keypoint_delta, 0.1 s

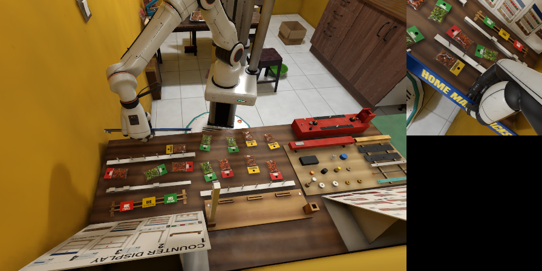R -246 658 536, -5 86 50, 11 51 -86, 1, tips 22 52 176, 34 74 177, 9 72 178, -14 60 79, -31 60 72. Base. Camera 743, 1 79 61, 100 -1 0

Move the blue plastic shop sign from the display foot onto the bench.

R499507500499502496498498503t501511496i499496498m499492496r500500500l501500500
